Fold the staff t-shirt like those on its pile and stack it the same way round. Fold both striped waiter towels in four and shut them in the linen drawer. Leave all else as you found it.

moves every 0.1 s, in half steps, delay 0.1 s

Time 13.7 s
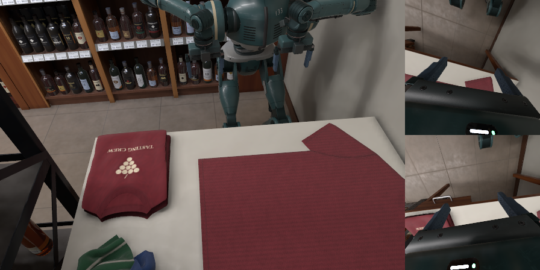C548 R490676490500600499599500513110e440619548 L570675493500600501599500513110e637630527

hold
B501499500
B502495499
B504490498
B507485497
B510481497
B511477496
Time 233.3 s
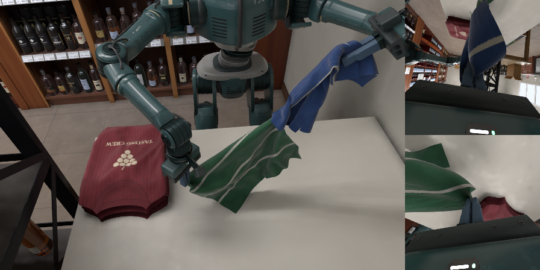C548 R472691376500600500439500421003e426618433 L568601393418557497503498400003e629618451

R496506499 L504492501
R494508498 L506490502
R494506498 L506490502
R494506498 L506488502
R494506498 L506490502
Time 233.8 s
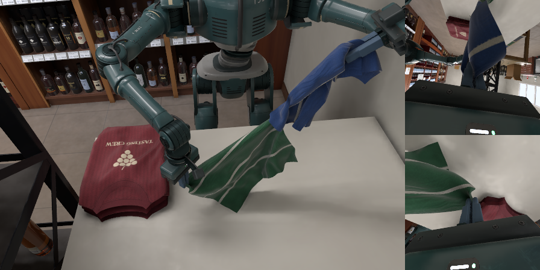C548 R471692376500600500439500421003e426619433 L569598394418557497503498400003e629616450

R494508498 L506490502
R494508498 L506490502
R494506498 L506488502
R494506498 L505488504
R494508500 L505490504
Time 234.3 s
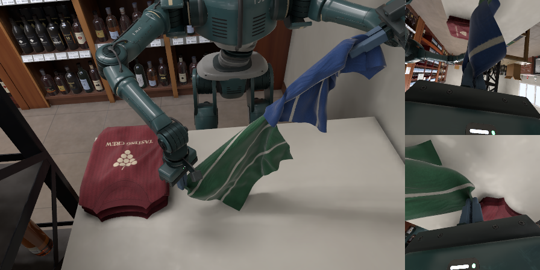C548 R469694376500600500439500421003e426619434 L570596394418557497503498400003e629614450

R494508500 L508490502
R494506498502500501500 L508488502
R494506498 L506488502
R494508498 L506490502
R492508498 L506490502
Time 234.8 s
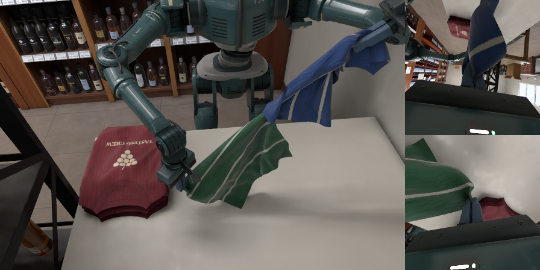C548 R468696375500600501439501421003e426620434 L572593395418558497503498400003e629612450

R492508498 L508488502
R494508500 L508486502
R494508500 L508488502
R492510499 L508488502
R490512499 L508486502
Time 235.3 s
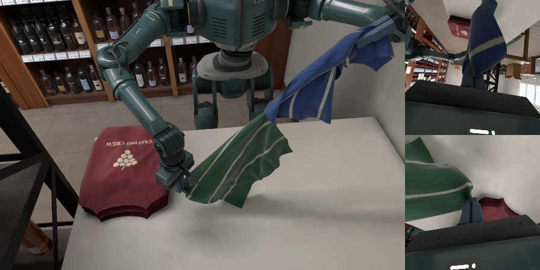C548 R467697375501600501439501421003e426621434 L573591395419558497503498400003e628611450

R500500500500500500500 L500500500500500500500
hold
R500500500499500502500
R497504501
hold
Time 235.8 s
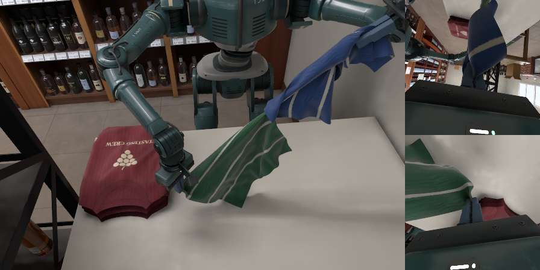C548 R467697375501600501439501421003e426621434 L573591395419558496503498400003e628611450

hold
hold
hold
hold
hold
